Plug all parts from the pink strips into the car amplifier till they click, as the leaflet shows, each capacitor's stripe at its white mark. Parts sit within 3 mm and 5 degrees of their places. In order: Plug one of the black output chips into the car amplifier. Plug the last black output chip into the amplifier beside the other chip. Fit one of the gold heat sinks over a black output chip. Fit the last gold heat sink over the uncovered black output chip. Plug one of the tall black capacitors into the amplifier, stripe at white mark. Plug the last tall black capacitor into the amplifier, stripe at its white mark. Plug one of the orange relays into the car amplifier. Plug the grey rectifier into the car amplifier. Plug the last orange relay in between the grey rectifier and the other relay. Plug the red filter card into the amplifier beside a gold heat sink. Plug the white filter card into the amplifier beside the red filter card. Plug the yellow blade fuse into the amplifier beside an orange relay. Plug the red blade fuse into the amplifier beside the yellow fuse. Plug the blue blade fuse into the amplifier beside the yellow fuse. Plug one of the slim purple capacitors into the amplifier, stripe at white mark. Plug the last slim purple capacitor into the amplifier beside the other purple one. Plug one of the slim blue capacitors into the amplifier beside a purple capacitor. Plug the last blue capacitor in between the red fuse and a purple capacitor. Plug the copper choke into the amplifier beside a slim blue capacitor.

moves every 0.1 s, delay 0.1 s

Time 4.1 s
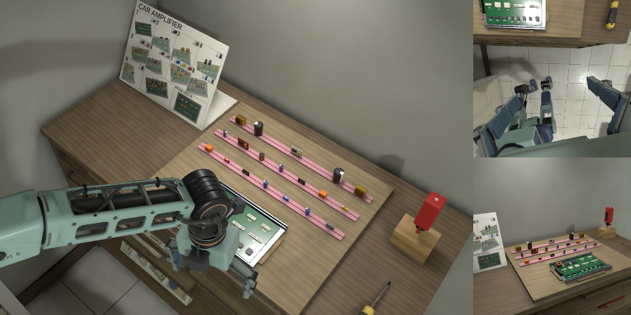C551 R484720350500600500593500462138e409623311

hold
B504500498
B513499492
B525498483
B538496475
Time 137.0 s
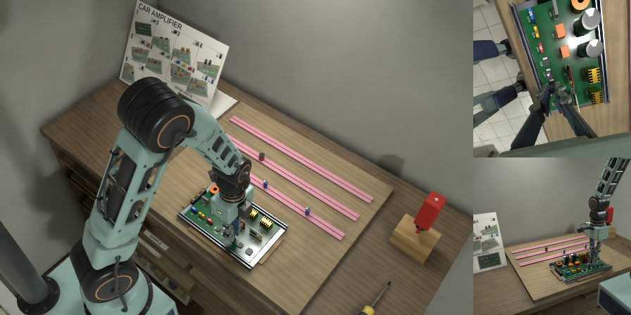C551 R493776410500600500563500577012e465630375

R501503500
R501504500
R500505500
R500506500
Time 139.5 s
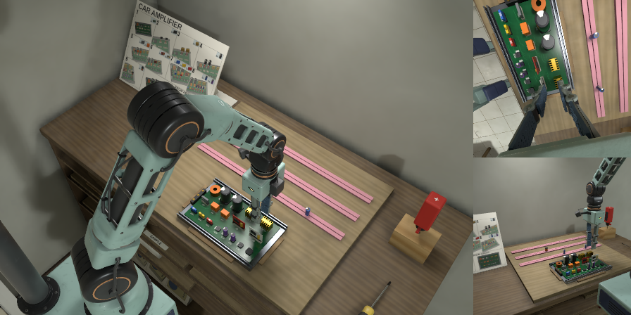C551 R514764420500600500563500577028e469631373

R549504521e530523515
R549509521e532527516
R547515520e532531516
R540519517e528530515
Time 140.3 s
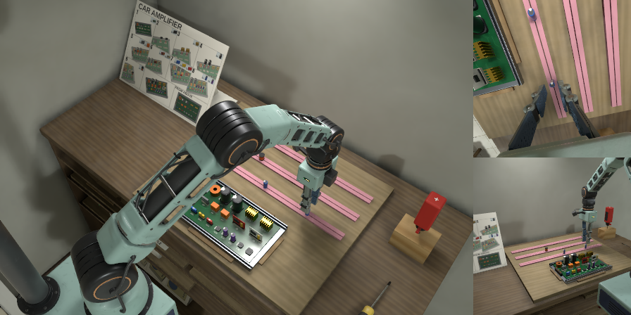C551 R546775434499600500563501577028e493653386

hold
hold
hold
hold
R500505501
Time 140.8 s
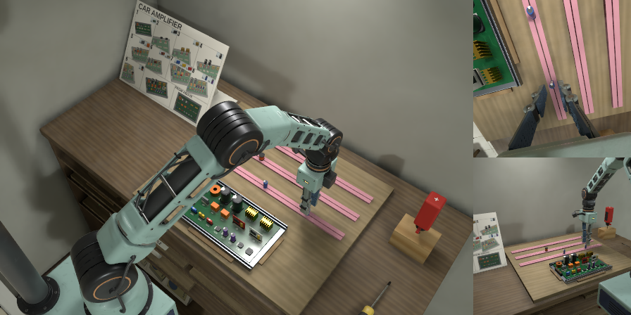C551 R546776433500600500563500577028e493654386

R500509501
R500512500
R500511500
R500509500
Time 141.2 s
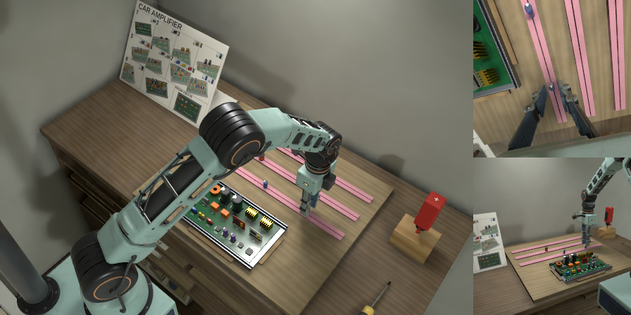C551 R546779434500600500563500577028e494655387

R500506500
R500503500
hold
R500500500500500500472
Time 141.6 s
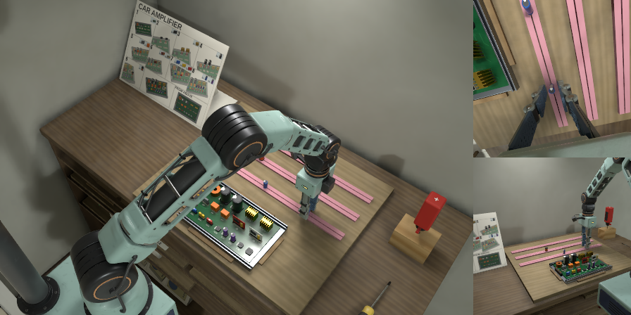C551 R546782434500600500563500577028e495657388

hold
hold
hold
hold
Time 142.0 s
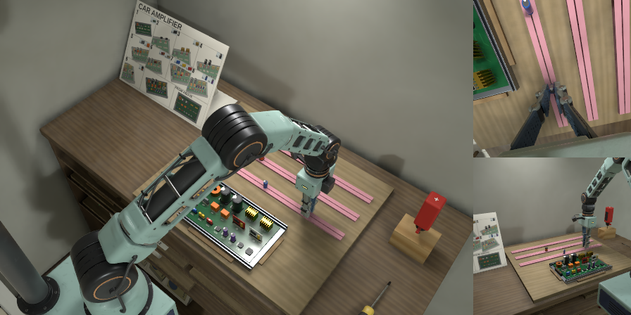C551 R546782434500600500563500577012e495657388

hold
hold
R500497500
R499492499
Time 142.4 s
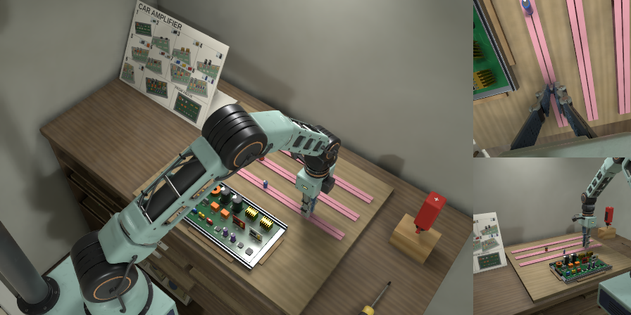C551 R546782434500600500563500577012e495657387

R494486497
R488483493
R477480487
R466479481
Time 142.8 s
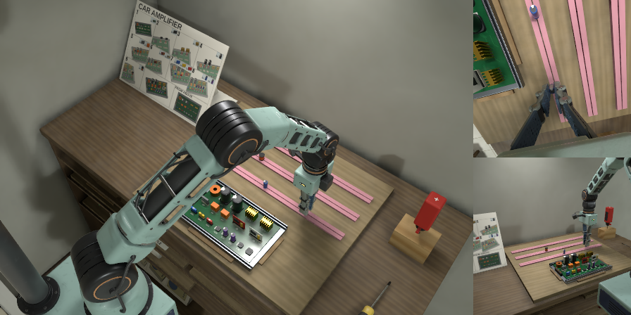C551 R543777432500600501563500577012e492652385

R461481478
R459484477
R459487477
R458490476
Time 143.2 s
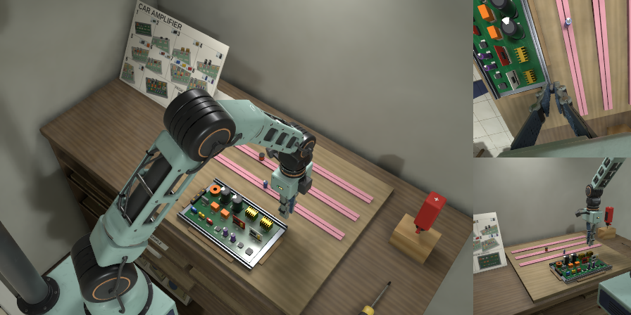C551 R527768423501600501563499577012e480639378

R457494475
R458499476
R459509478
R464517480
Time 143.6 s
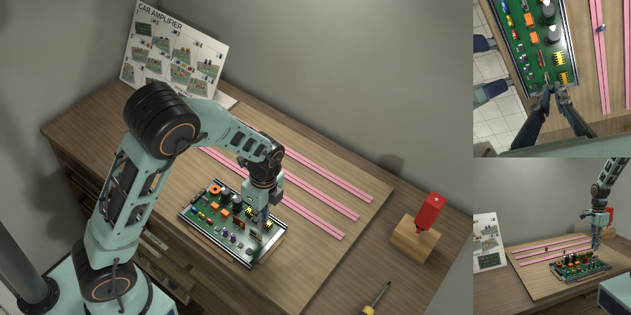C551 R509766412500600501563499578012e466630371

R477520487
R491519495
R498515499
R500509500
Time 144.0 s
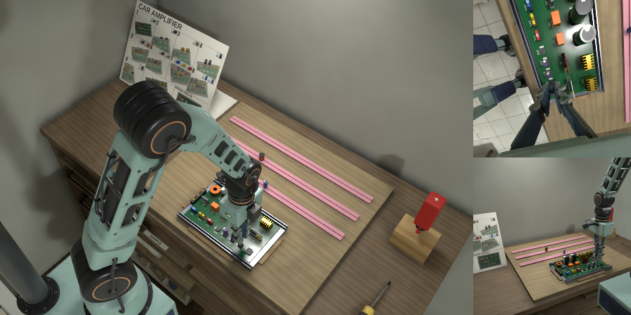C551 R498774406500600500563500578012e466629372

hold
R500501500
R500500500
hold
hold
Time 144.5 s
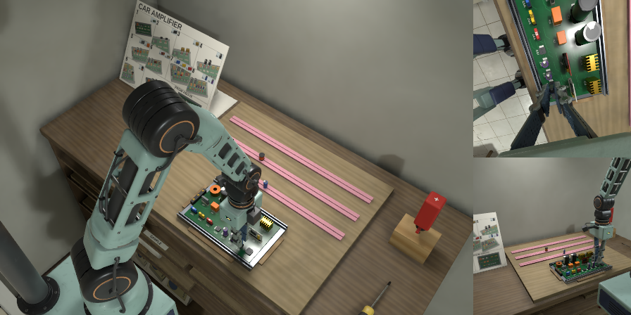C551 R498776406500600500563500578012e467630373

R500501500
R500502500
R500504500
R500505500
R500505500
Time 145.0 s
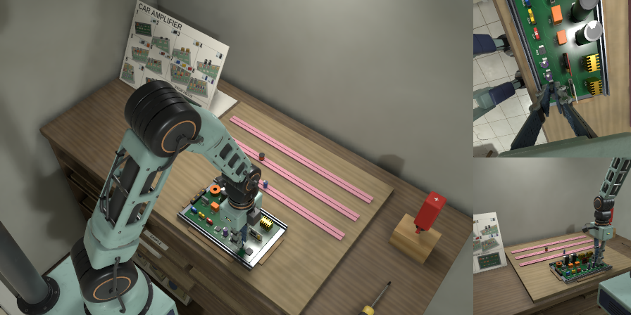C551 R498777406500600500563500578012e468631373

R500506500
R500508500
R500508500
R500506500
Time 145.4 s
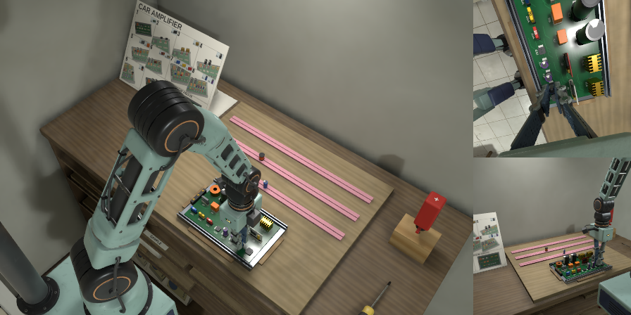C551 R498779406500600500563500577012e469632374

hold
R500504500
R500502500
hold
hold
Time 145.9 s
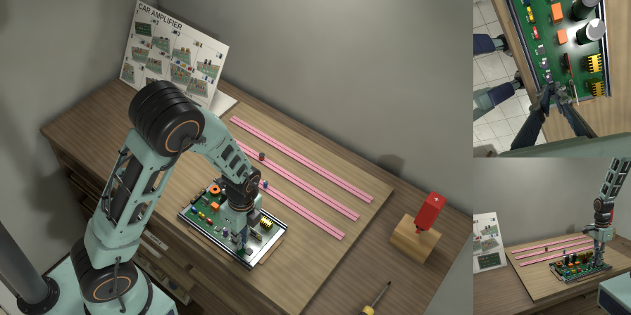C551 R498779406500600500563500577011e469632374

R500502500500500500510
R500502500500500500508
hold
hold
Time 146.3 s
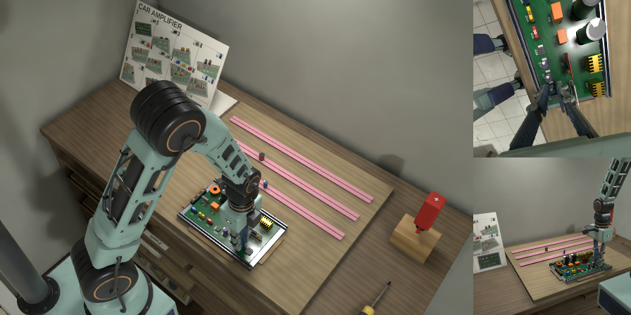C551 R498779406500600500563500577020e470632375

R500495500
R500486500
R502474506
R505465515
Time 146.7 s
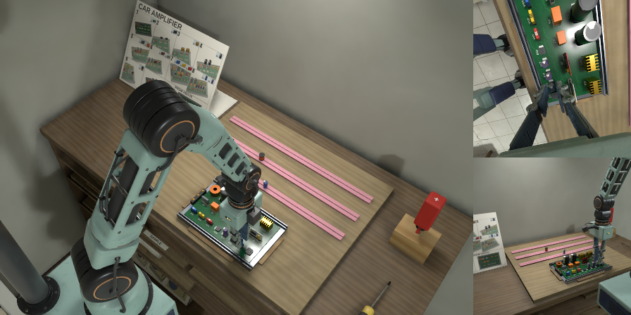C551 R498773407500600500563500577020e465629372

R510467528500500500508
R514480539
R518492547
R519500550
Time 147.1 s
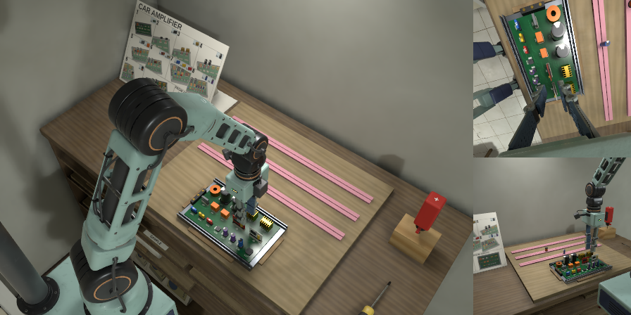C551 R503763420500600500563500577028e463628372

R518505549
R518508550
R518513548
R517517546
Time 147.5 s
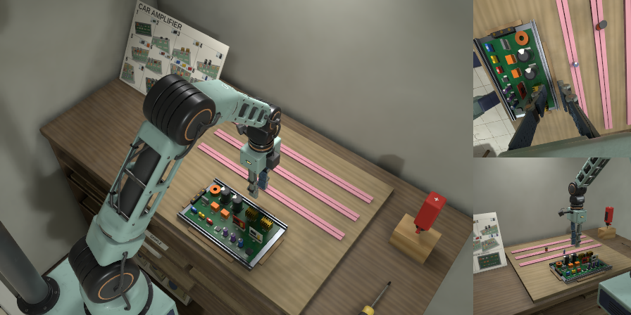C551 R511766442499600500563501578028e473637385

R514518539
R510518526
R506516514
R502511505
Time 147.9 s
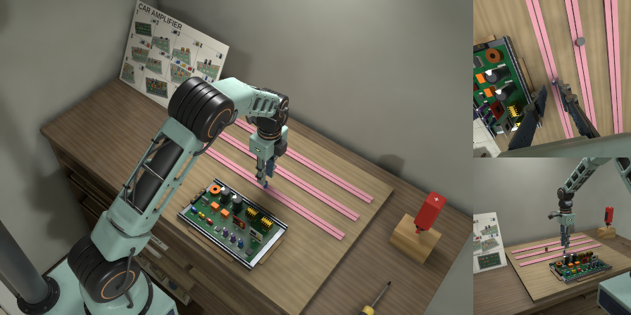C551 R516774458499600500563501577028e481650398

R500506501
R500502499
hold
hold
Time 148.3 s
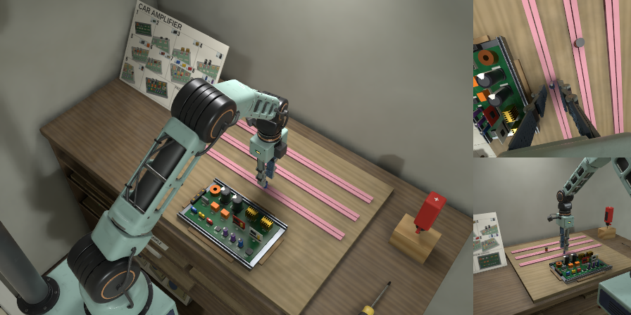C551 R516776458500600500563500577028e481651398

hold
R500505500
R500510500
R500511500
R500511500
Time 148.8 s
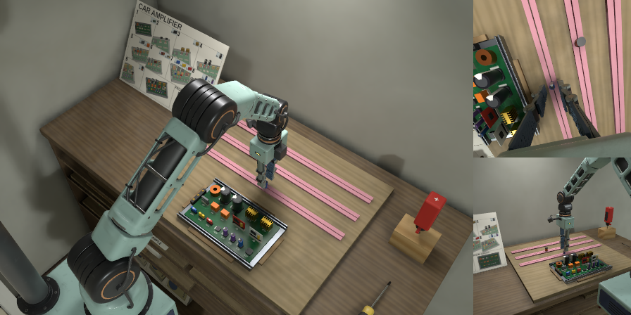C551 R516778458500600500563500577028e482652399

R500509500
R500506501
R500503501
hold
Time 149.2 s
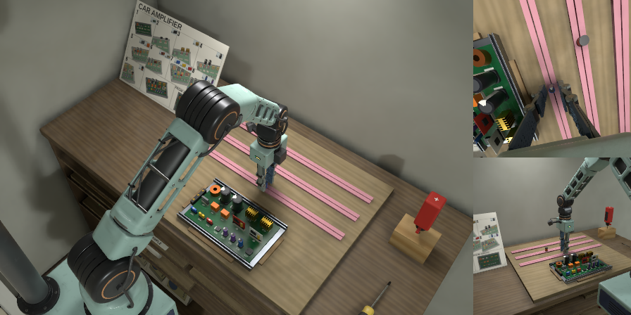C551 R516782458500600500563500577028e483654400

hold
R500500499500500500472
hold
R500500500
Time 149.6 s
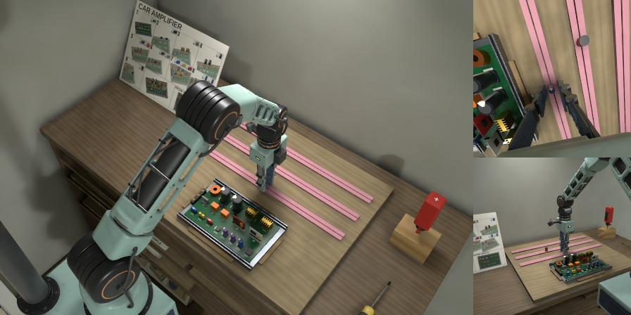C551 R516782458500600500563500577025e483654400

hold
hold
hold
R500499500
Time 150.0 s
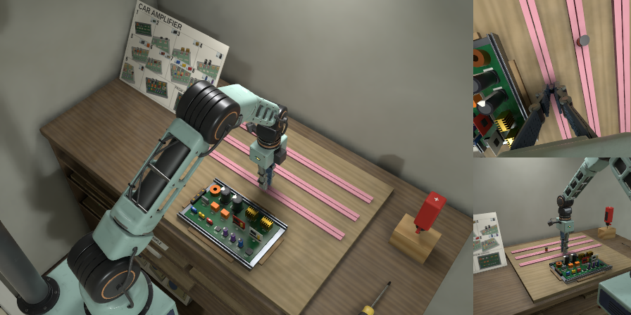C551 R516782458500600500563500577012e483654400

R500496500
R499492500
R498485499
R496478496
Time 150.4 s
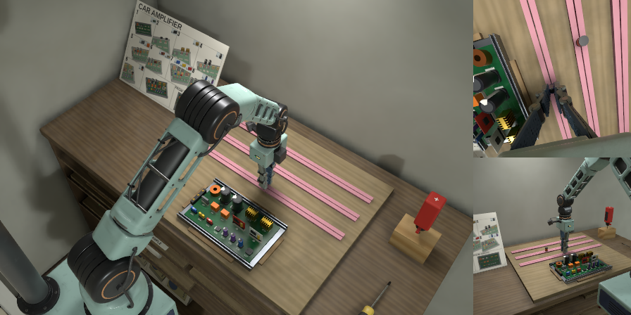C551 R516781458500600500563500577012e483653400

R488474485
R478473474
R472478468
R469483466499500501500
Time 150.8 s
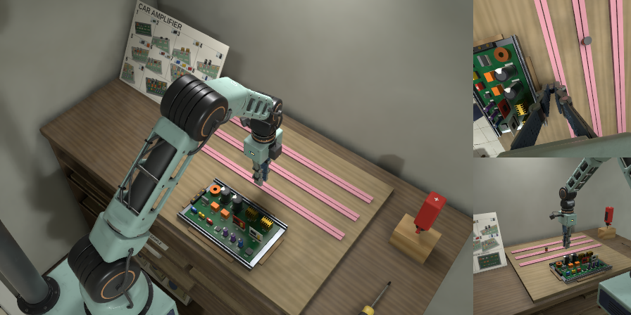C551 R511770451500600501563499577012e476643392

R468489465
R467493464
R467498463
R468503464
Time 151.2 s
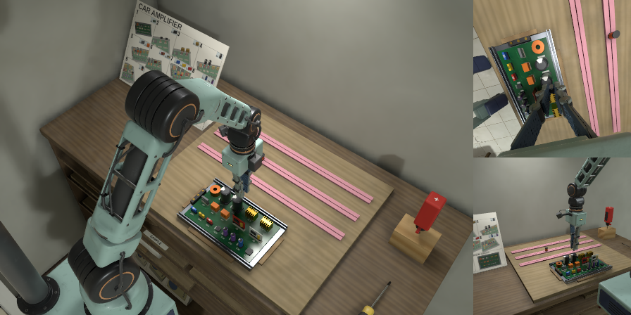C551 R495764434500600501563499577012e463630379

R471512467
R474520472
R484523482
R493520492
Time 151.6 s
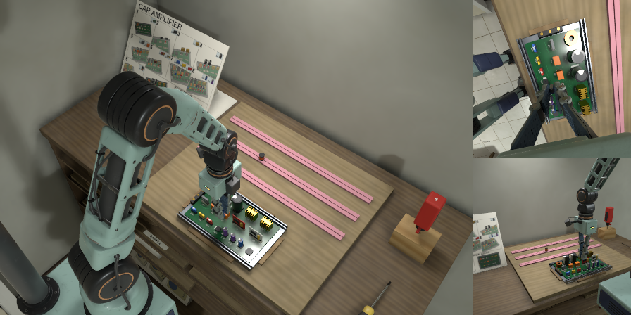C551 R484769421500600501563500577012e459628376

R498514498
R500508500
R500504500
hold
